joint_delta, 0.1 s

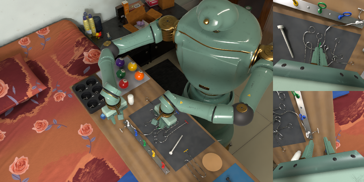R joints 96 47 -76 90 122 -117 13, 592 -278 91, -1 1 -100, 93 -38 -1, 35. L joints 103 3 -97 89 109 -89 89, 498 -86 46, 5 -14 -99, -41 -91 10, 2. Torso joints 164. Base. Camera 1119 228 1191, -51 -36 -78, -51 86 -7

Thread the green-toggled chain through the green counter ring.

R495478513471511493435500 L501505510497500503485498 B500500500
